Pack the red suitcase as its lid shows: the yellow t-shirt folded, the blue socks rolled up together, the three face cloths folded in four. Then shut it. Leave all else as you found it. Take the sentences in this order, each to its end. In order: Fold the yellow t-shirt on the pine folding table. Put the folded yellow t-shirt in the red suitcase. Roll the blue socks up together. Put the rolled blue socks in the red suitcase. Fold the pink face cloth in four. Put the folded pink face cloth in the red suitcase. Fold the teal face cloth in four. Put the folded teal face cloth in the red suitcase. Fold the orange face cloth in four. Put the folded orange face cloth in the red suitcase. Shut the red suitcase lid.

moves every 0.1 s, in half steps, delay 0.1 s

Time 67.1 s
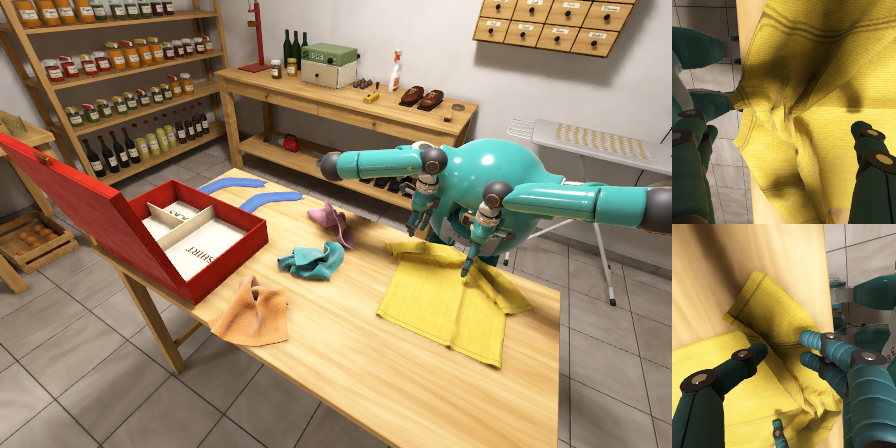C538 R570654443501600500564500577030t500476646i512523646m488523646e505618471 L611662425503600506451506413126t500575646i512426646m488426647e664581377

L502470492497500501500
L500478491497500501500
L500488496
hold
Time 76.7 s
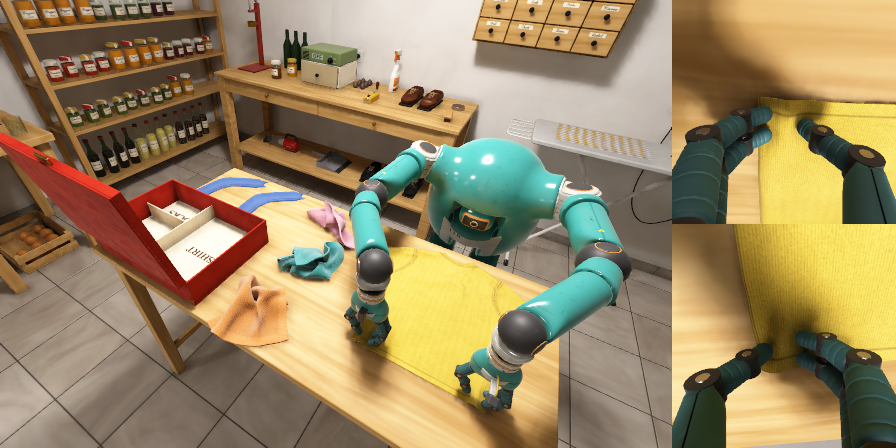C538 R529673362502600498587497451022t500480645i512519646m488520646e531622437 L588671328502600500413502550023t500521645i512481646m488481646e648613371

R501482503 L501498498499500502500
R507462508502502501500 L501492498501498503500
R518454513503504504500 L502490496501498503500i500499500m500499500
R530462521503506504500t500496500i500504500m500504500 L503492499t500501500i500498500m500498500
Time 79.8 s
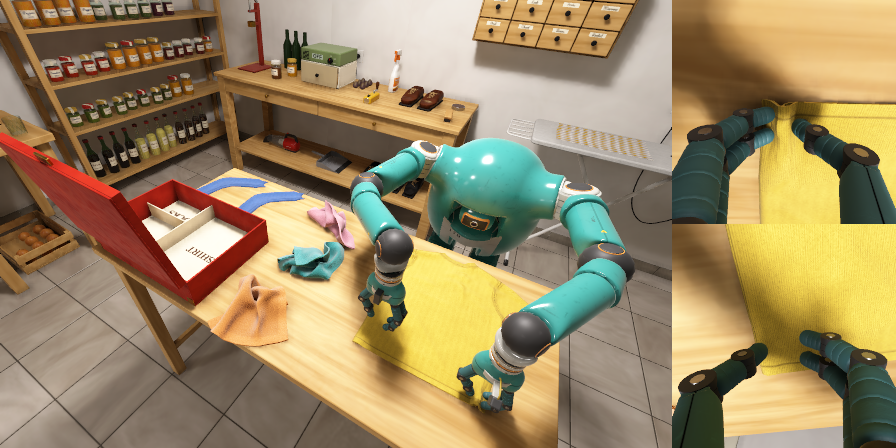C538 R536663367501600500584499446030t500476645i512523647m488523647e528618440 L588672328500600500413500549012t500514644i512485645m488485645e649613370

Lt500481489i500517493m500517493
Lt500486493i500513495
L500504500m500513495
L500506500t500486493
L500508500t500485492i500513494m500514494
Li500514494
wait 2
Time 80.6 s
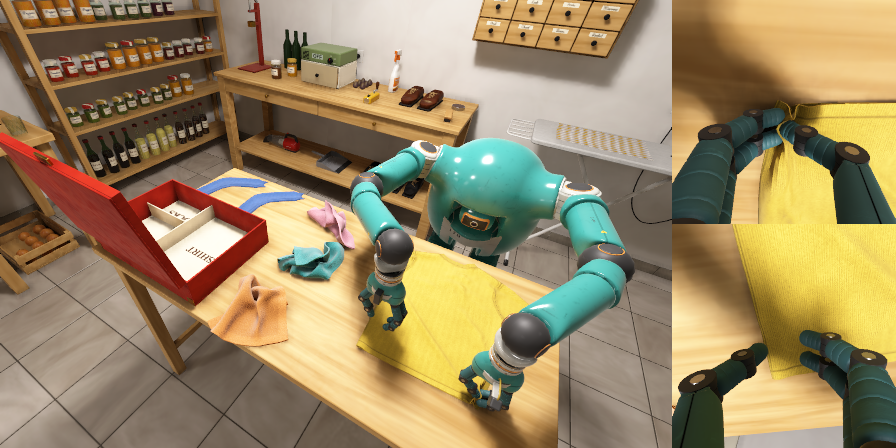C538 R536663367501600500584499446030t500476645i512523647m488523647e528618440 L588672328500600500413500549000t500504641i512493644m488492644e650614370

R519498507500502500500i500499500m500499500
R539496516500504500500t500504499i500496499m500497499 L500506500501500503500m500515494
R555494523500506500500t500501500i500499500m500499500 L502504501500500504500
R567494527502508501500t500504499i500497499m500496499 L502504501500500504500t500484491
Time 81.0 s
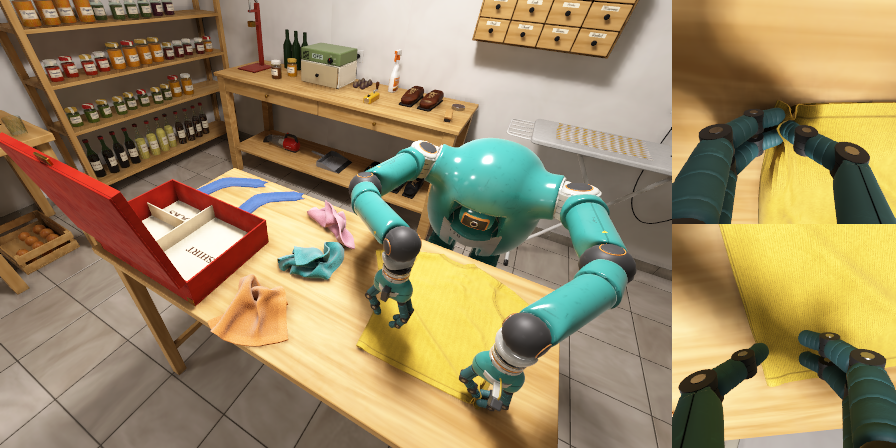C538 R543662370500600499582499443026t500478645i512521646m488521646e526618441 L588672328498600499413499549000t500505641i512493644m488493644e651613370

R574494526502508501500t500499501i500501501m500501501 L499502502498500504500i500515493
R577494525500508500500 L500502500498500504500m500515493
R575496524500508500500 L500500500500500504500
R573496523502506501500e514494489 L500500500500500504500t500483491
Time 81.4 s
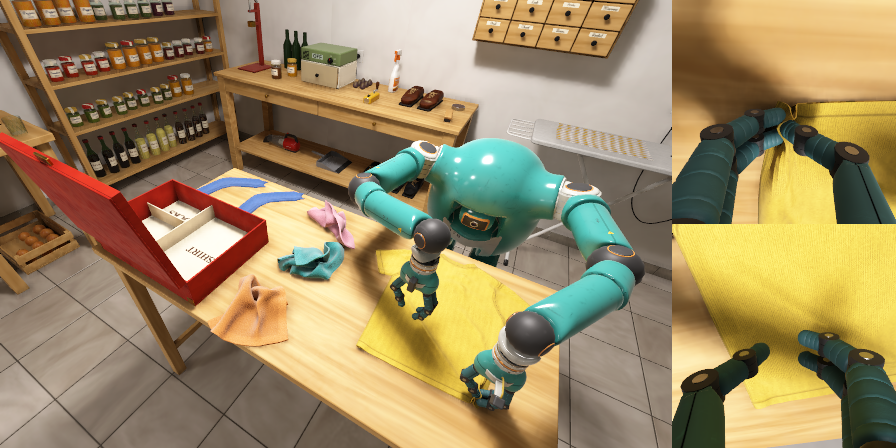C538 R558661375500600499579500439027t500477645i512522647m488522647e527619441 L588672328496600498413497550000t500505641i512493644m488493644e653613369

R574496521502506501500e517478488 L500500500500500504500
R577496520501508498500e516478490 L500498500499500506500
R575498519501508498500e520490485 Lt500483490m500516492
R574498517500508500500e526492481 L500498500498500504500i500516492
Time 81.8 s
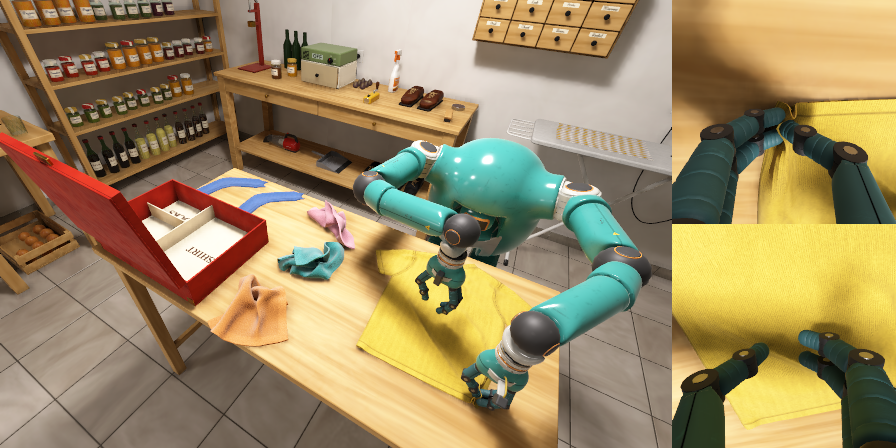C538 R576660380500600500575500434028t500477646i512522647m488522647e531616438 L588672328492600498413494550000t500504642i512493644m488493644e656613368

R575500515500508500500 L500498500498500504500
R576498513500508500500 L500498500499500506500
R576502513500508500500 L502500501
R576500511500508500500 L500498500498500504500
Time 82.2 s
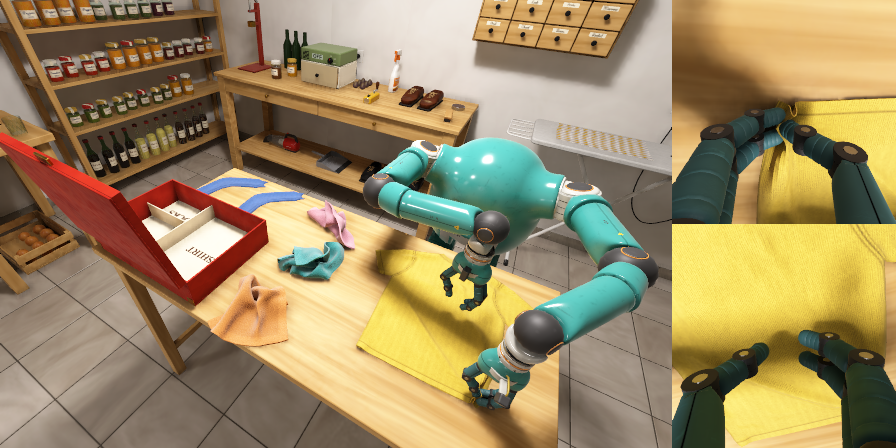C538 R590660383499600500572500430028t500477646i512522647m488522647e536615434 L588671328489599498414492550000t500504642i512493644m488493644e658612367

R579502510501508498500 L500500500497500505500
R581502511499510497500 L503500499499500506500
R583504507498510499500 L503500499499500506500
R583504506498510499500 L500500500499500506500
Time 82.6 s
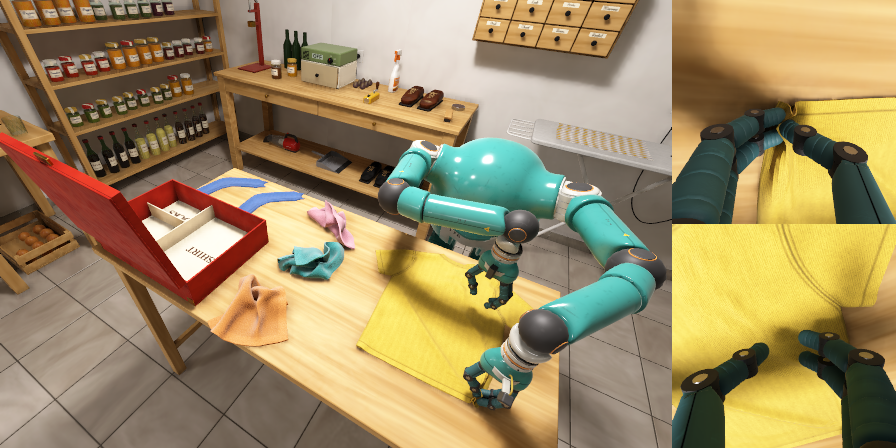C538 R607660385500600499567499425028t500477646i512522647m488522647e546615429 L588671328485599496414489550000t500504642i512493644m488493644e662612366

R582506505498510499500e558492480 L500500500497500505500
R581506502498510499500 L499500502498500504500
R577508500501510498500 L501500503500500504500
R573512499499510497500 L500500500499500506500
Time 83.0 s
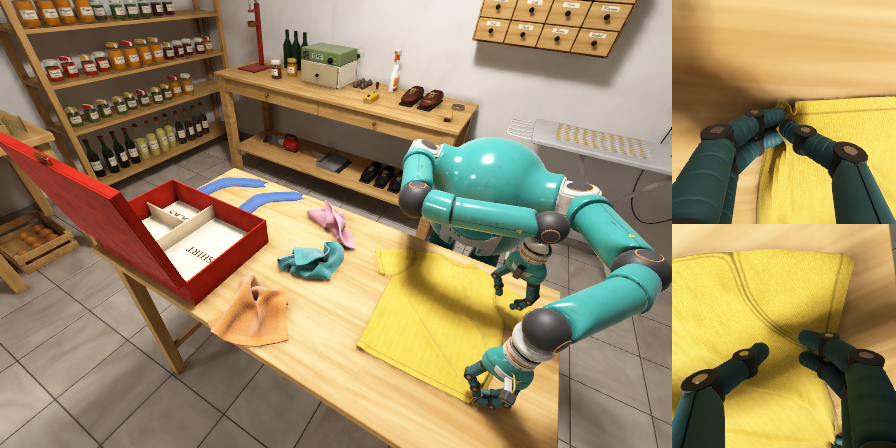C538 R625662386500600498561498421028t500477646i512522647m488522647e559614424 L588671328482598495414487550000t500504642i512493644m488493644e664612366

R567516494498508499500 L501500498
R559522492498506499500 L500500500498500504500
R543528493
R528530493
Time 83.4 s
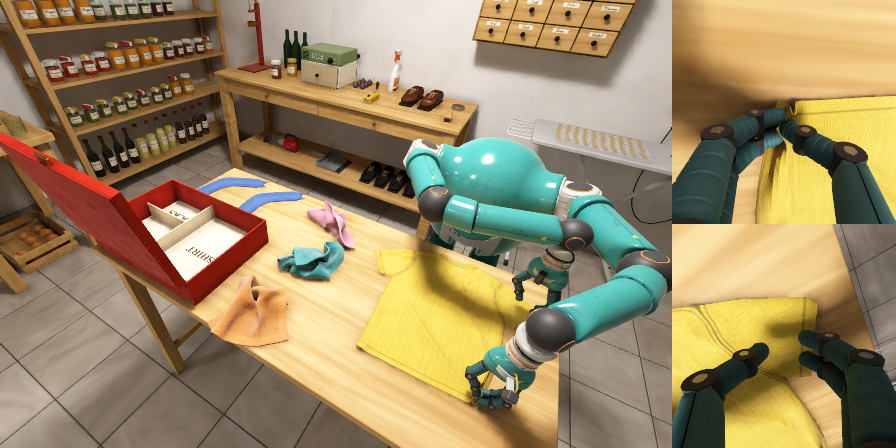C538 R639666384501600498556498417028t500477646i512522647m488522647e572615421 L588671328479598494415484550000t500504642i512493644m488493644e667612365

R513522495
hold
hold
hold
R499508497
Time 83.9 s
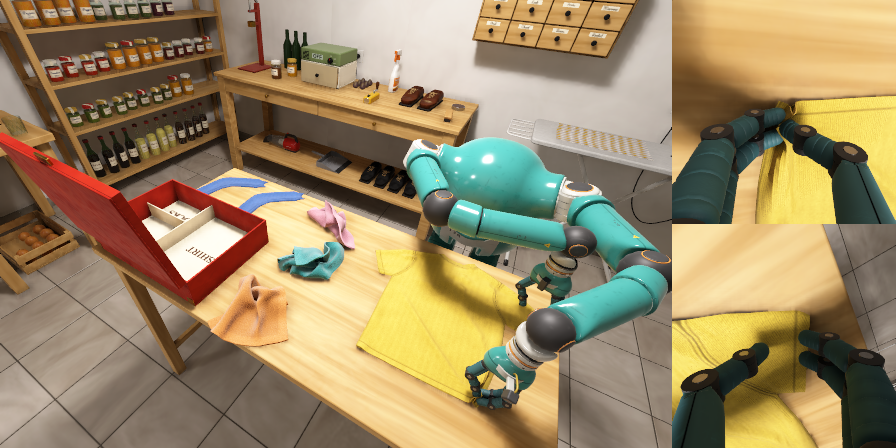C538 R641669384501600498557497418028t500477646i512522647m488522647e576618421 L588671328479598494415484550000t500504642i512493644m488493644e667612365

R498516495
R500514496
hold
R500500500
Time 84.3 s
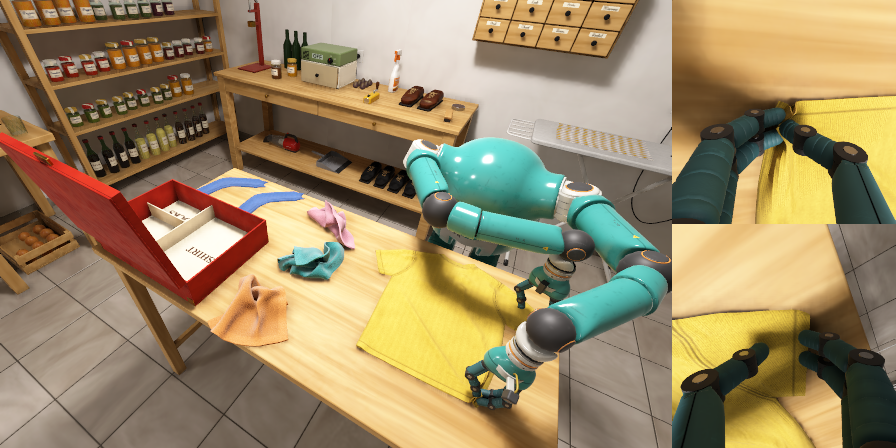C538 R641672383501600498557497418028t500477646i512522647m488522647e576619421 L588671328479598494415484550000t500504642i512493644m488493644e667612365

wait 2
R500502500
R500506500
R500508500
R500508500
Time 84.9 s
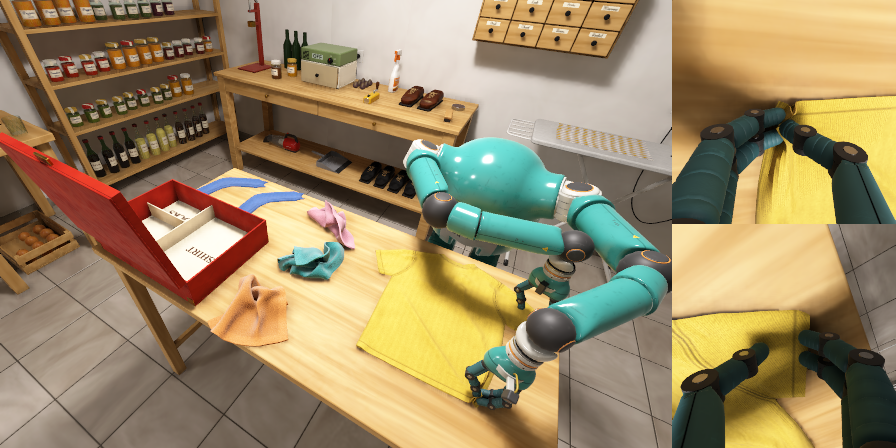C538 R641672383501600497557497418028t500477646i512522647m488522647e576619421 L588671328479598494415484550000t500504642i512493644m488493644e667612365

R500506500
R500506500
R500508500
Ri500500499m500500499
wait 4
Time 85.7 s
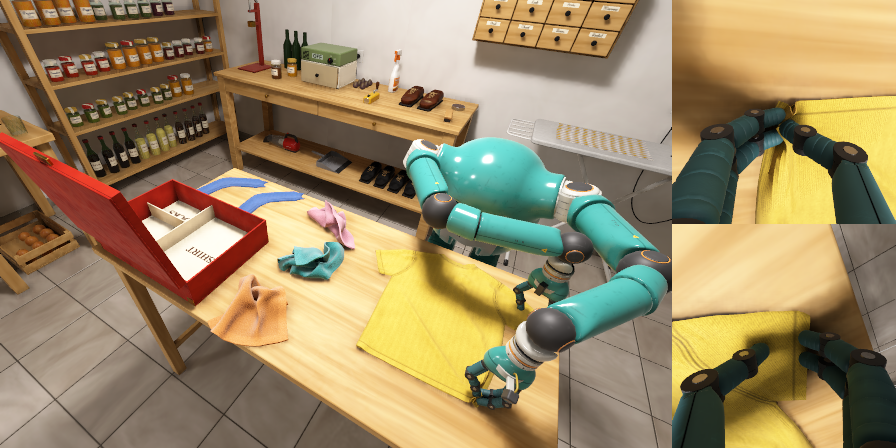C538 R641673383501600498557497418028t500477645i512522646m488522646e576620421 L588671328479598494415484550000t500504642i512493644m488493644e667612365

R501506498502502501500
R501506498504502502500
hold
Ri500501501m500500501
hold
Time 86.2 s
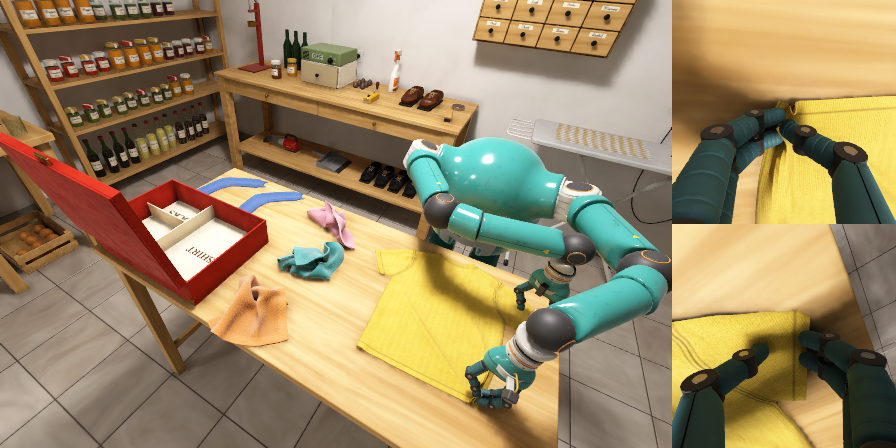C538 R641673383500600499556499417028t500477645i512521646m488521646e577620421 L588671328479598494415484550000t500504642i512493644m488493644e667612365

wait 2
Rt500505500i500496500m500495500
hold
Rt500505500i500495500m500495500
Rt500505500i500496500m500495500
Rt500505500i500496500m500496500
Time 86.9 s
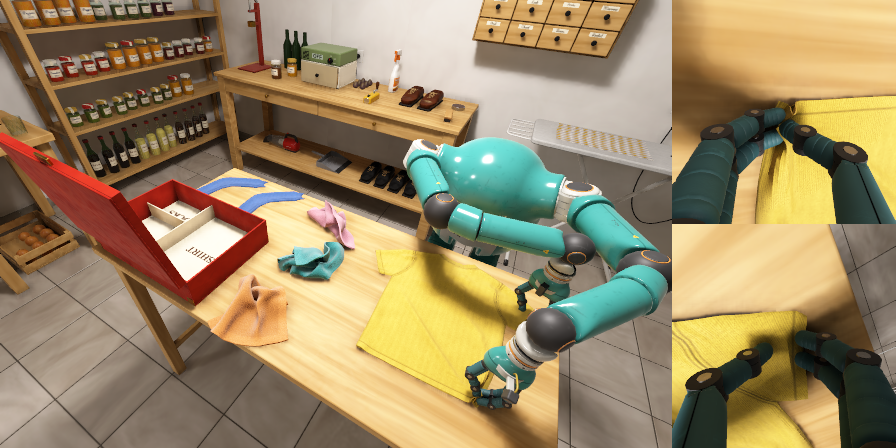C538 R641673383501600499556499417018t500482645i512517646m488517646e577620421 L588671328479598494415484550000t500504642i512493644m488493644e667612365

Rt500505500i500496500m500496500
Rt500505500i500496500m500496500
R500508500t500504500i500496500m500496500
Rt500504500i500496500m500496500
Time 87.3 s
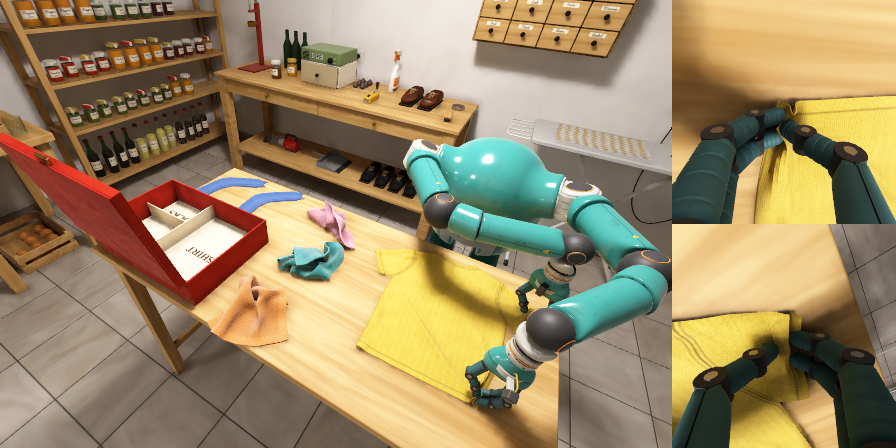C538 R641673383501600499556499417009t500487645i512513646m488513646e577620421 L588671328479598494415484550000t500504642i512493644m488493644e667612365

R500506500t500504500i500496500m500496500
Rt500504500i500496500m500496500
Rt500505500i500496500m500496500
Rt500505500i500496500m500495500
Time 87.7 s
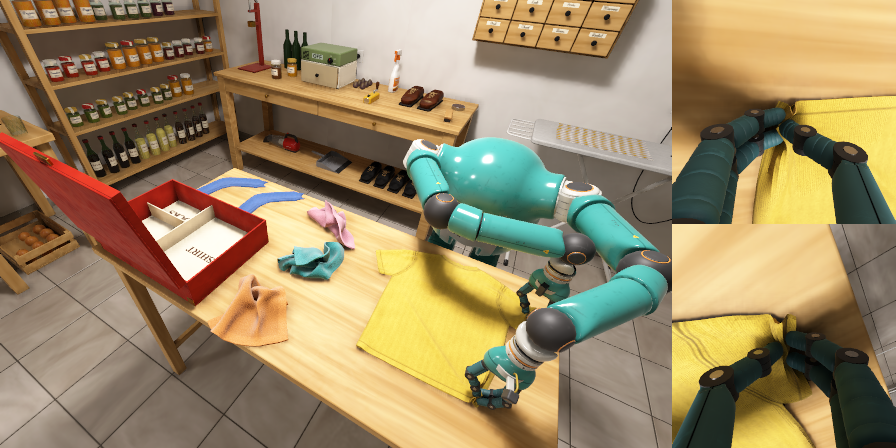C538 R641673383501600499556499417001t500491645i512509646m488509646e577620421 L588671328479598494415484550000t500504642i512493644m488493644e667612365

Rt500500499i500495500m500495500
Ri500495500m500494500
Rt500500499i500494499m500498499
R499506502t500501500i500494500
Rt500506498i500496498m500495498
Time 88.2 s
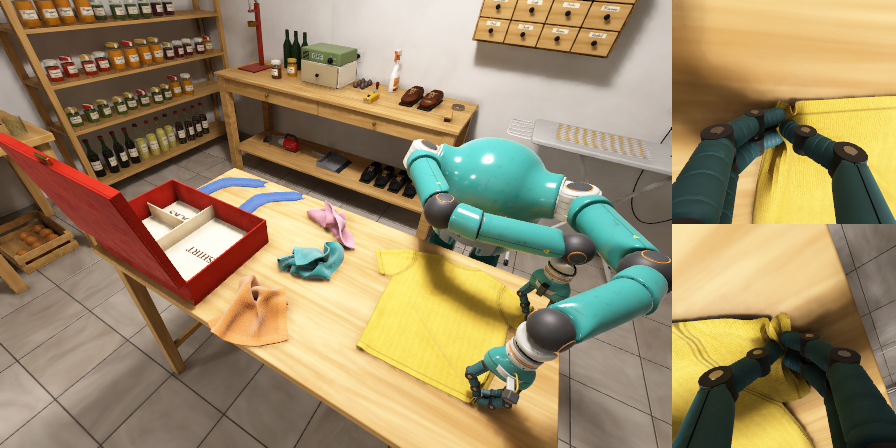C538 R641673383501600499556499417000t500489646i512505647m488506647e577620421 L588671328479598494415484550000t500504642i512493644m488493644e667612365

Rt500516492i500489494m500486494
Rt500525485i500482489m500479489
Rt500527484i500480489m500479489
Ri500480489
R500506500m500480489
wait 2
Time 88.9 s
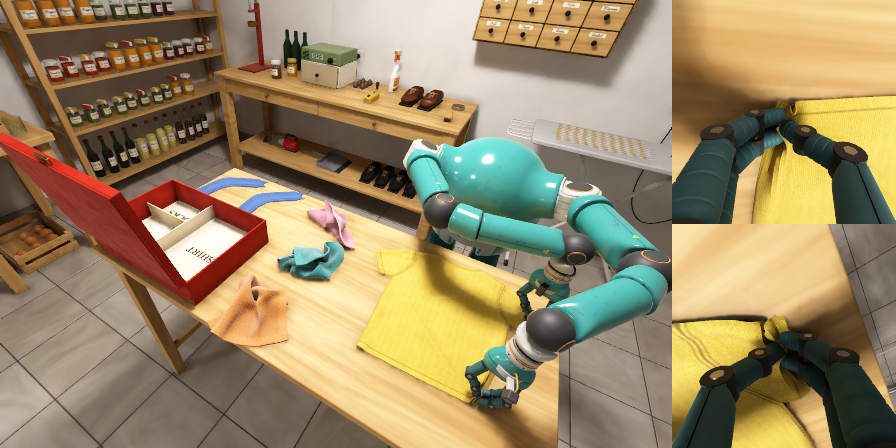C538 R641673383501600499556499417000t500491645i512504646m488503646e577620421 L588671328479598494415484550000t500504642i512493644m488493644e667612365

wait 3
R497500501502498496500 L500498500498500499500
R495492502503498493500 L497496501497500496500
R492482503503498488500 L497494501495500496500
R489474504505496485500 L495494502495498496500
R489472506505496485500 L494492504495498496500
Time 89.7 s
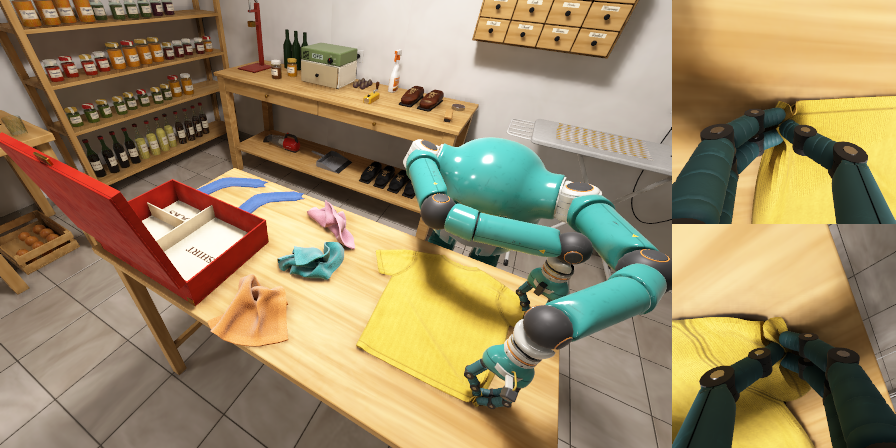C538 R640670383507600501557497418000t500491645i512504646m488503646e572620421 L588670328481598492414487550000t500504642i512493644m488493644e666611366

R489474506505496485500 L493494506495500496500
R486476507505496485500 L494494504494500495500
R483476508506496483500 L494494504494500495500
R483476508505496485500 L493494506494500495500
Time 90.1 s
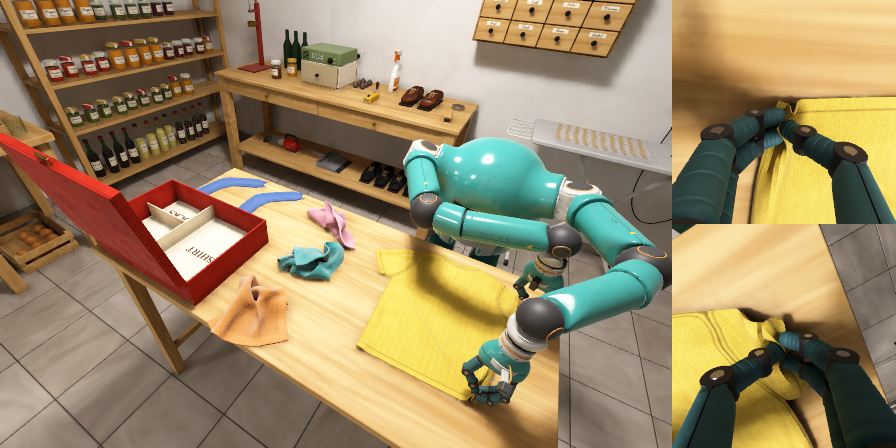C538 R638666385517598505559494419000t500491645i512504646m488503646e567621422 L587669328484598488414492550000t500504642i512493644m488493644e664610366

R482480509502494486500 L491494505494498493500
R480480510502492486500 L491494505496498494500
R476480513502492486500 L490494507495500496500
R474482514502492486500 L490496507494500495500
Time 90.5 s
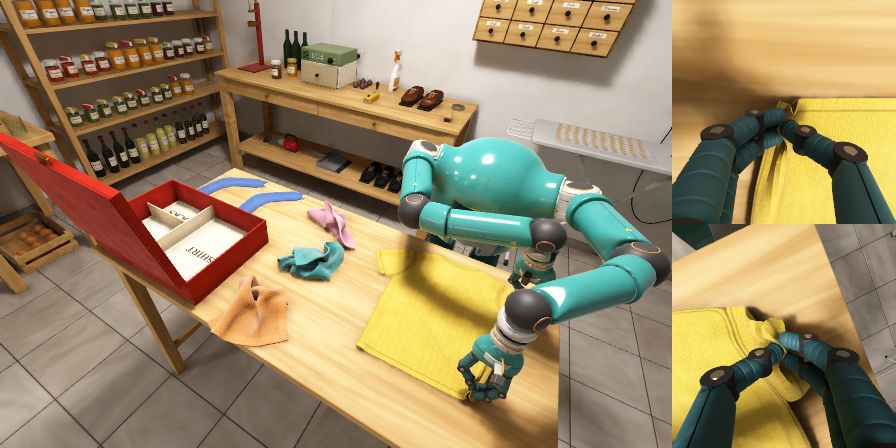C538 R634661387528596508561489422000t500491645i512504646m488503646e559623423 L585667330488598484413497550000t500504642i512493644m488493644e661608367

R474482514502492486500 L489496506494500495500
R472484513502490486500t500525485 L489496506495498496500
R471486515502490486500 L489494506495498496500
R471488515500490487500 L489496506494500493500
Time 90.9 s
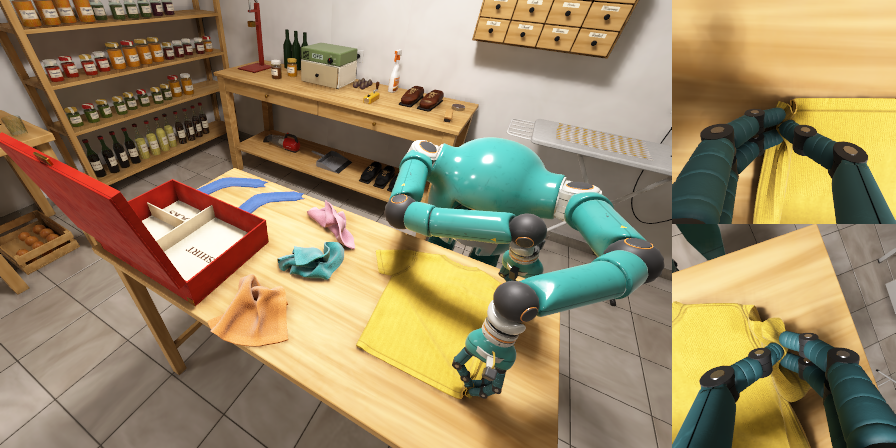C538 R629657390537592511565483426000t500491645i512504646m488503646e551626426 L583666331492598480413502549000t500504642i512493644m488493644e658607368

R473490516499490488500 L489496506494500493500
R470490517499490488500 L490496507494500495500
R470490517497488488500 L489496508495500496500
R468490516497488488500 L488498508495498496500
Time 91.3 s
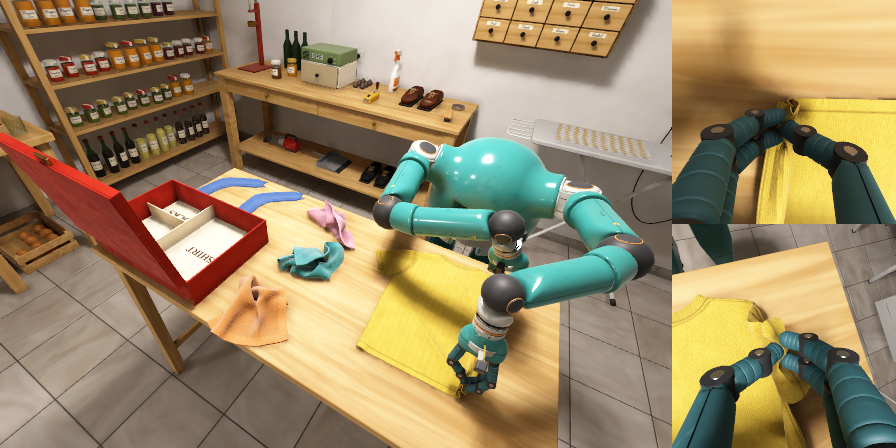C538 R623654393545588514568476431000t500491645i512504646m488503646e544630430 L581665332496597476413508549000t500504642i512493644m488493644e654606370

R467494518499488488500 L488498508494498495500
R467496518499488488500e466512522 L489498506494500495500
R470498517497488488500 L489498506496500494500
R470498517494488489500 L490500507496500494500
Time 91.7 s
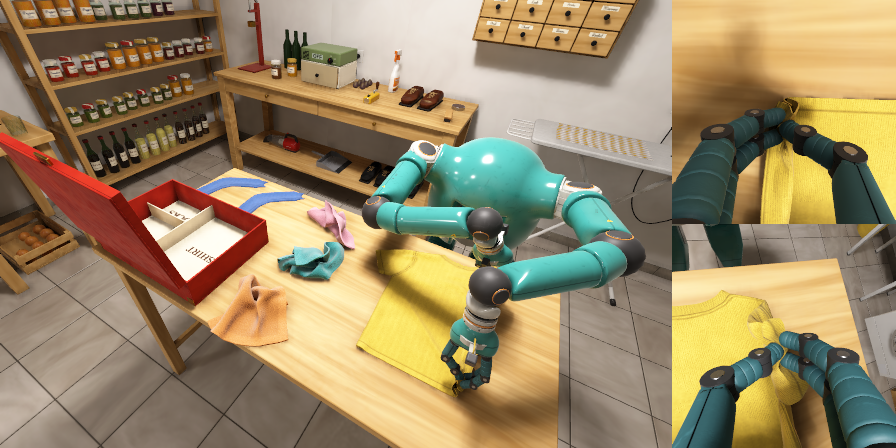C538 R616653397551584516571469437000t500492645i512504646m488503646e536633434 L578665333500596472413513548000t500504642i512493644m488493644e650605372

R470500517493488490500 L490500507494498495500
R470502517493488492500 L490500507494498495500
R470504517491490491500 L489500506494500495500
R471504515491490491500 L489500504495500496500
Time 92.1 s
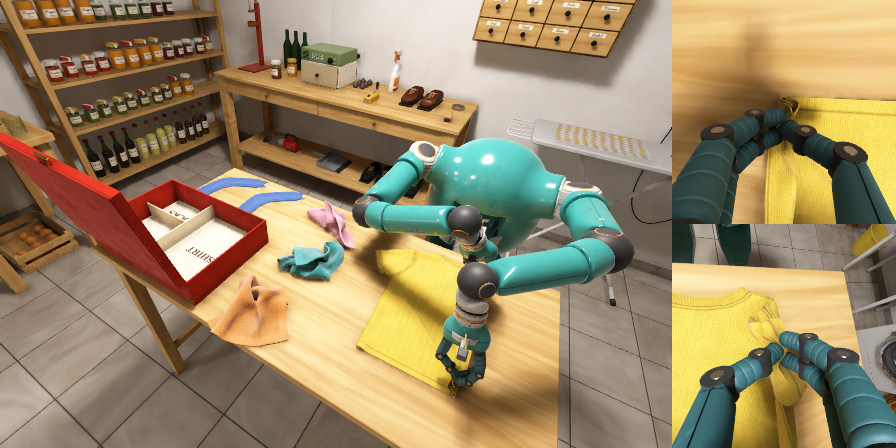C538 R610653401556581517574460446000t500492645i512504646m488503646e530637439 L576665335504595469413519546000t500504642i512493644m488493644e646605374

R473506516493488492500 L490502507495500496500
R474506514493488492500 L493502506494498495500
R475506515491488491500 L494502504494498493500
R475508515488490492500 L492500503494500493500
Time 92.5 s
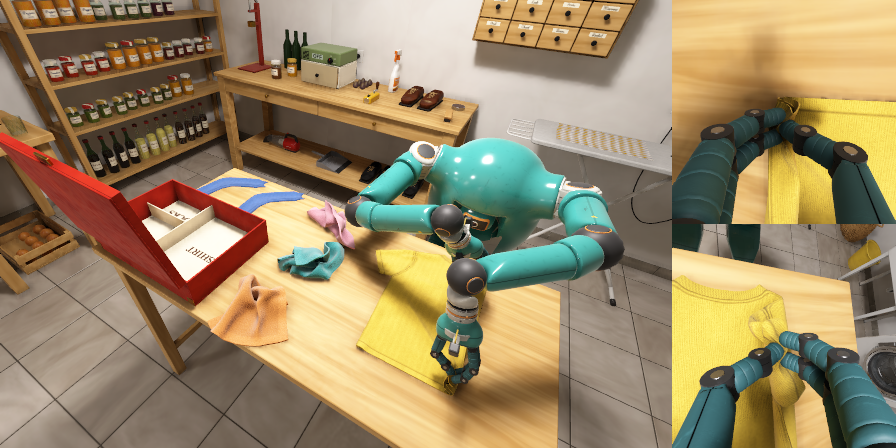C538 R604653404560579516575452455000t500492645i512504646m488503646e525641444 L574665336507593465414524545000t500504642i512493644m488493644e642605376

R476510513487492494500 L491500505495500496500
R479512512487492494500 L493502506495500496500
R480514510487492494500 L496504505494500495500
R480516510487492494500 L495504502494500495500
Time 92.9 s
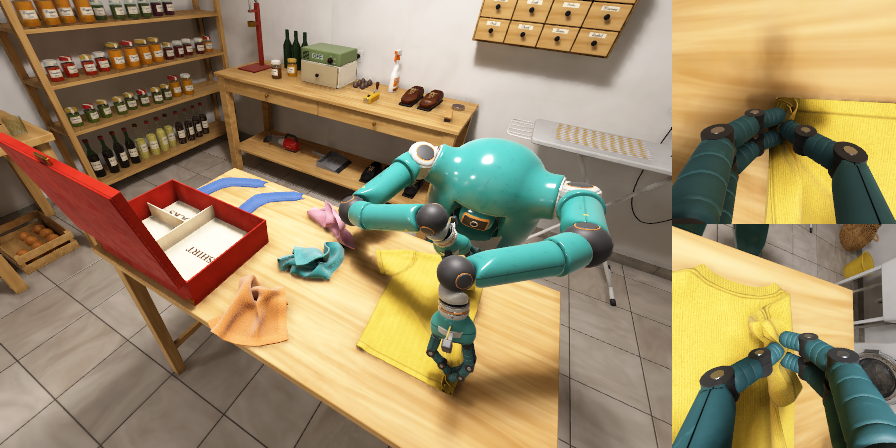C538 R598656408563577513575444466000t500492645i512504646m488503646e520646452 L573665337512591461415530544000t500504642i512493644m488493644e638606378

R482516509487492494500 L495504502494498495500
R487516509487492494500 L496504503495498496500
R489516508487492494500 L497504501496500494500
R492516507485494495500 L500502500494500493500
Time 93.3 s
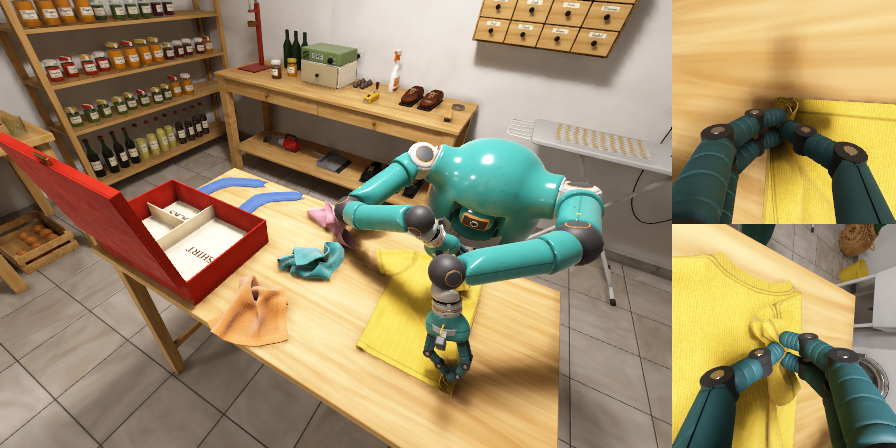C538 R595659410566575509575438476000t500492645i512504646m488503646e517651457 L572666337516589458416534542000t500504642i512494644m488493644e635607380

R491518505485496495500 L499504502494500495500
R494518504485498495500 L499504502495498496500
R494520504485498495500 L500504500495498496500
R496522505484496497500 L500506500494500495500
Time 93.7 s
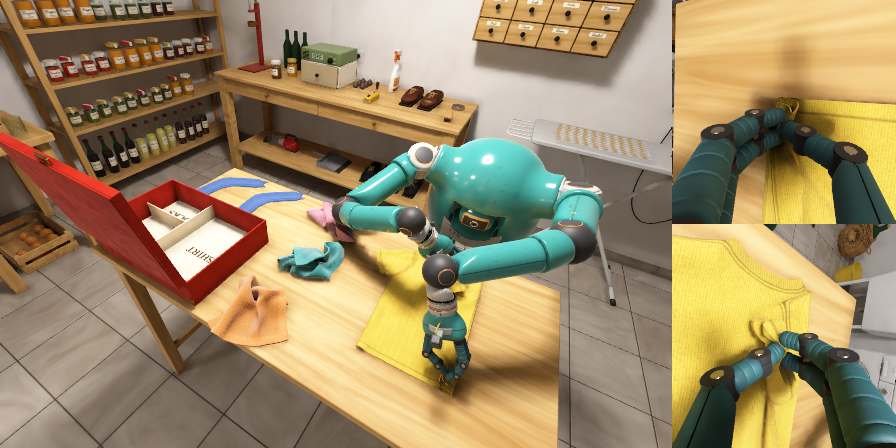C538 R594662410568573503573433485000t500492645i512504646m488503646e516654462 L572667337519587455417539540000t500504642i512494644m488493644e633607381

R496520503485496495500 L499506502494500495500
R497518501488498497500 L497504501495500496500
R497514501492500498500 L498502499497500496500
R499508502495500497500
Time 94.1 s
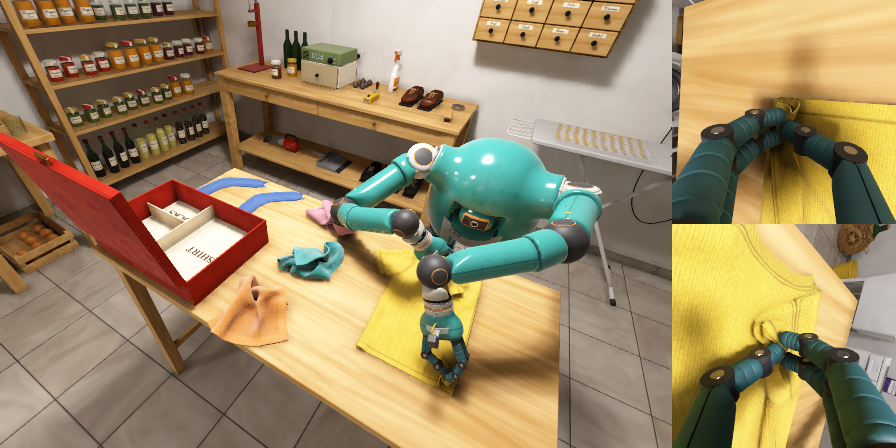C538 R593667411570572497571430494000t500492645i512504646m488503646e514658467 L572668337522584451418543538000t500504642i512494644m488493644e631608383

hold
hold
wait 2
L497500501
hold
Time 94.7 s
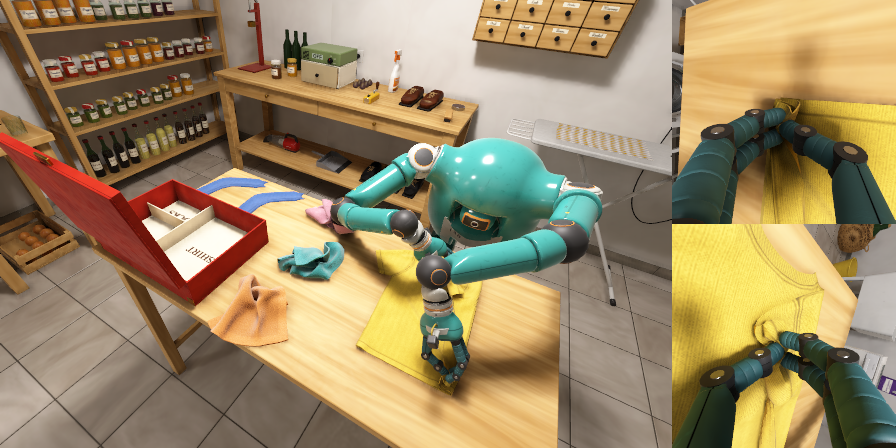C538 R593667411570571495571430496000t500492645i512504646m488503646e514659468 L572668337523584451419544538000t500504642i512494644m488493644e630609383

R496502503
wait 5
Re493490501
Re480466506
Re469438510
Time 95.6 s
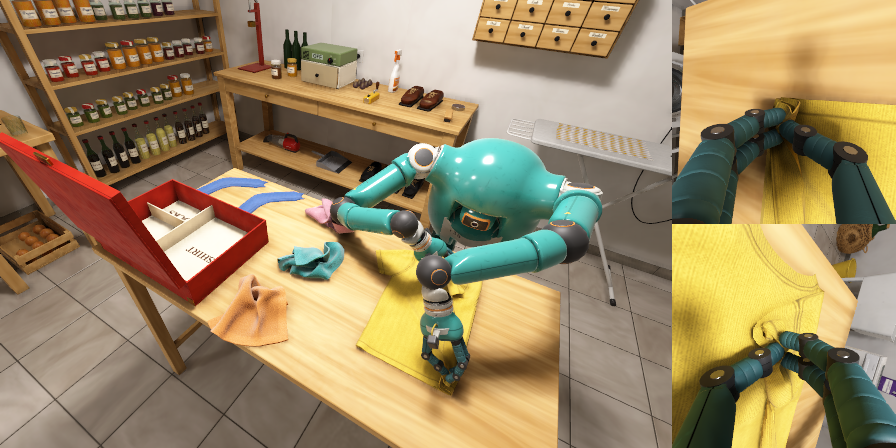C538 R593668412571571496570429495000t500492645i512504646m488503646e512657469 L572668337523584451419544538000t500504642i512494644m488493644e630609383

Re469426510
Re474428508
Re480430506
Re484432506
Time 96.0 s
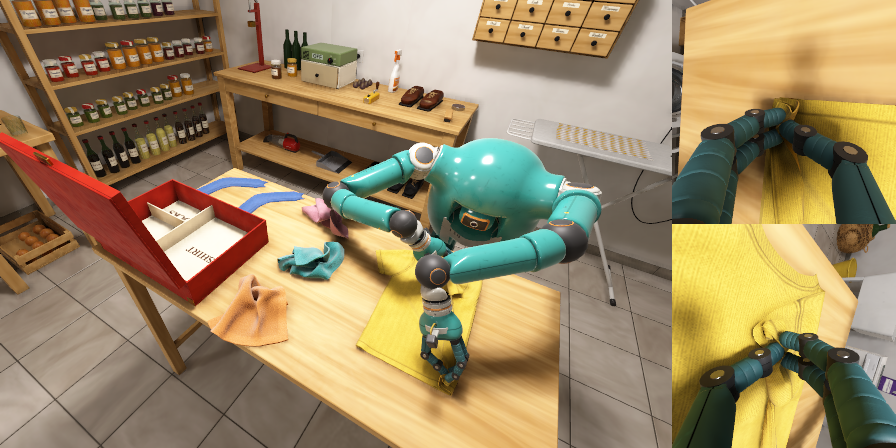C538 R593668411571571496571429495000t500492645i512504646m488503646e508646471 L572668337523584451419544538000t500504642i512494644m488493644e630609383

R498500499e487432505
Re493438501
R499500497e496440500
Re498438499
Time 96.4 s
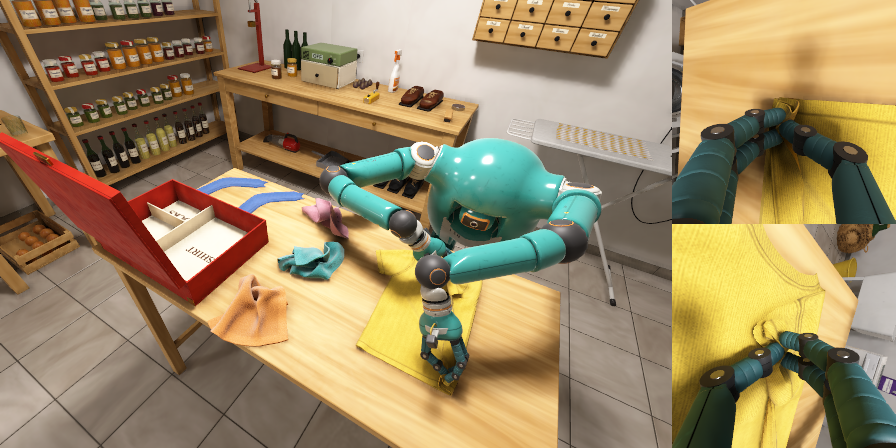C538 R593668411571571496571429496000t500492645i512504646m488503646e505631472 L572668337523584451419544538000t500504642i512494644m488493644e630609383

Re501448498
hold
hold
hold
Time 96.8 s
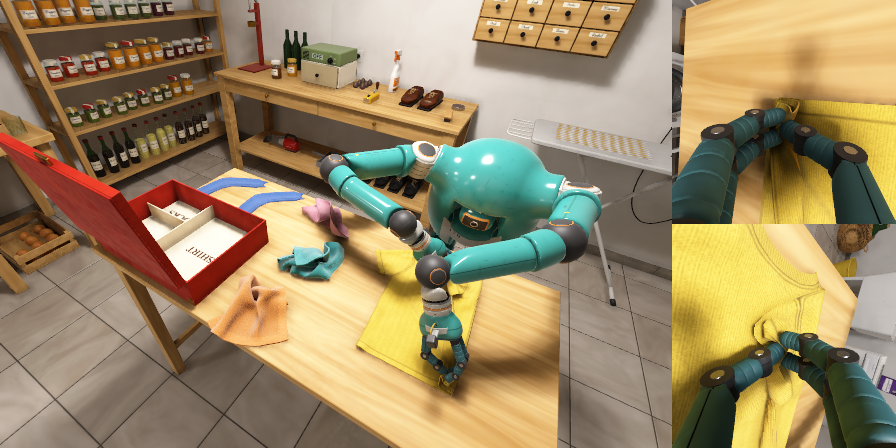C538 R592668411571571496570429496000t500492645i512504646m488503646e505621471 L572668337523584451419544538000t500504642i512494644m488493644e630608383

hold
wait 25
R509492495 L505498498
R515486492 L510496493
R521482488 L515496492
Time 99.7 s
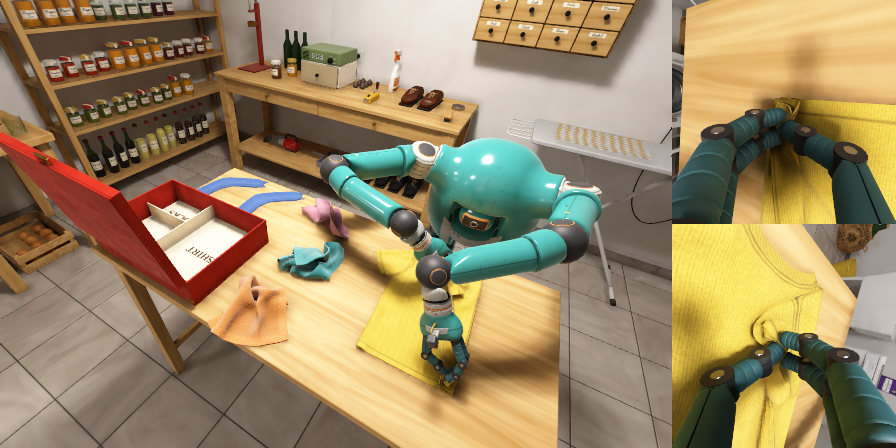C538 R594667411571571496570429496000t500492645i512504646m488503646e505621471 L572667337523584451419544538000t500504642i512494644m488493644e631608383

R521484488 L515498492
R518488491 L514498493
R512492492 L511500494
R506498496 L511500496
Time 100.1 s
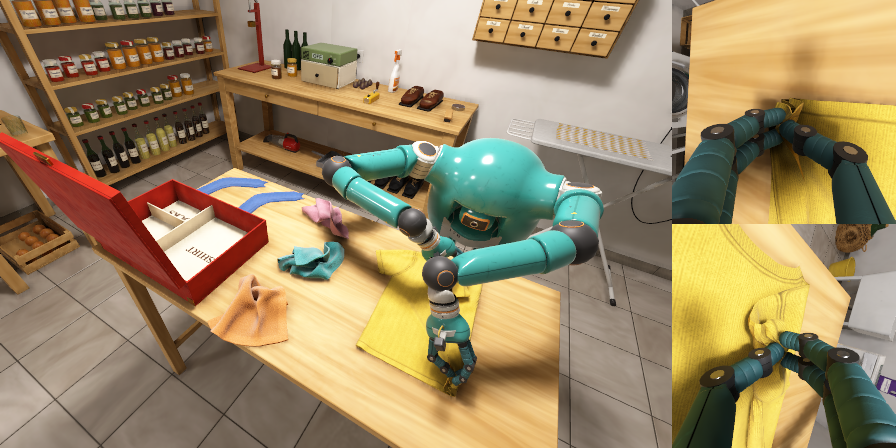C538 R598664408571571496571429496000t500492645i512504646m488503646e507620466 L576667335523584451419544538000t500504642i512494644m488493644e634607380

R500506500 L508504497
R492514503 L506506496
R489520506 L505510498
R488520508 L504510500
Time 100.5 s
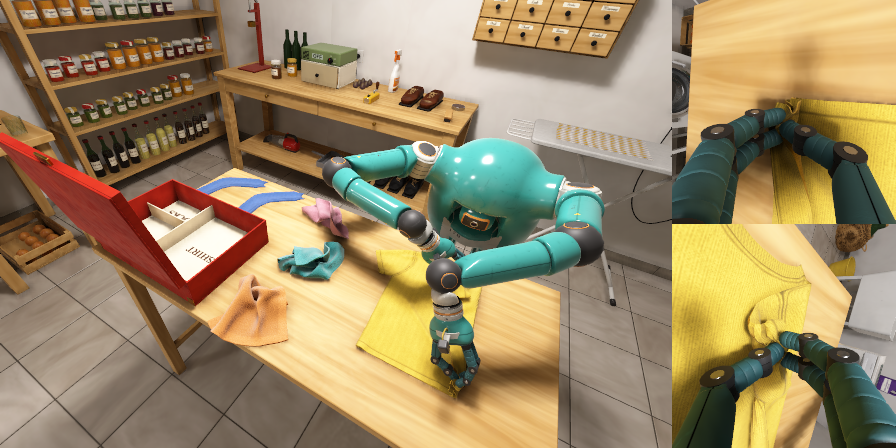C538 R597665408571571496570429496000t500492645i512504646m488503646e507621466 L577668335523584451419544538000t500504642i512494644m488493644e636607379

R489518508 L503508499
R494510504
R497504501
hold
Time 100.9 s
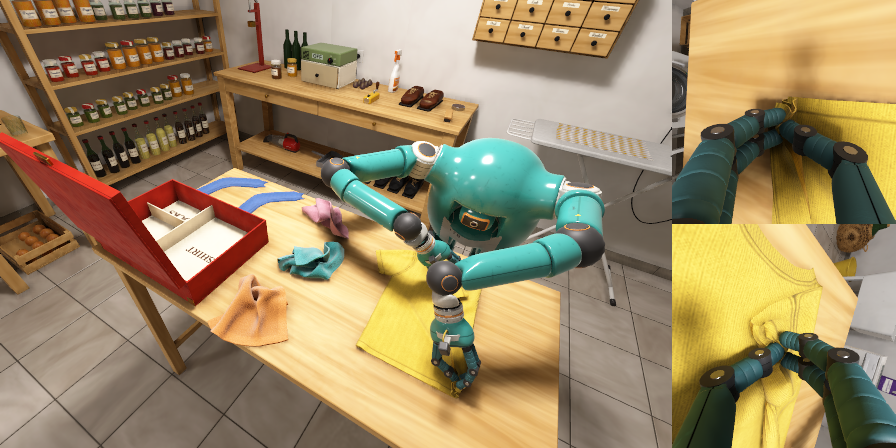C538 R595668410571571496570429496000t500492645i512504646m488503646e506623469 L578669334523584451419544538000t500504642i512494644m488493644e636607379

hold
hold
hold
R501498498
R502498496
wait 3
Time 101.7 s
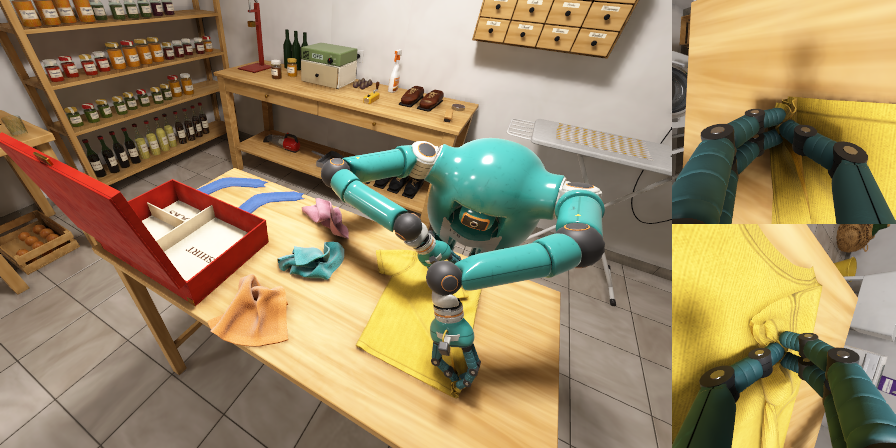C538 R596668409571571496570429496000t500492645i512504646m488503646e506623468 L578669334523584451419544538000t500504642i512494644m488493645e636607379

Rt500522487i500483491m500483491 Lt500485492i500513494m500514494
Rt500510494i500495496m500496496 Lt500497498i500503498m500504498
Rt500495500i500509500m500510500 Lt500511502i500492501m500492501
Rt500489501i500514501m500515501 Lt500516504i500488502m500488502
Rt500487501i500515501m500515501 Lt500517504i500487502m500487502
Rt500492501i500508501m500508501 Lt500508502i500493501m500493501
Rt500498500 Lm500498500
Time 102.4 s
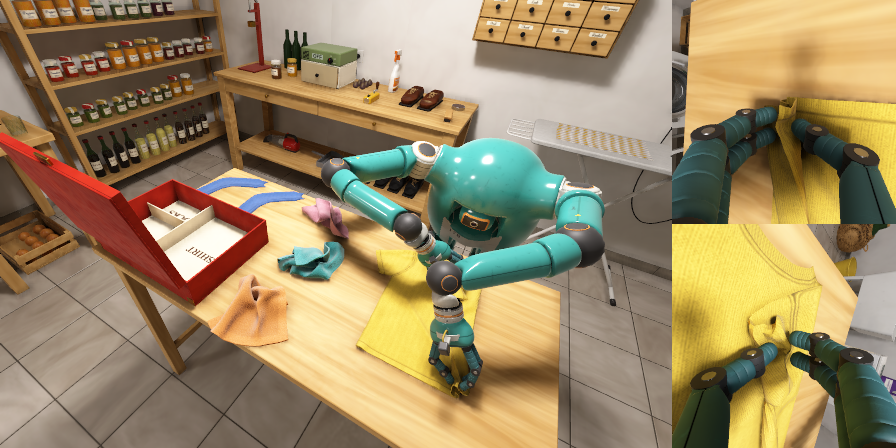C538 R596668409571571496570429496016t500483645i512516647m488516646e506623468 L578669334523584451419544538018t500518645i512483646m488483646e636607379

hold
hold
Lt500499500
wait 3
R500500500500502504500 L500500500502500501500
R497500501500502509500 L497500501505500504500
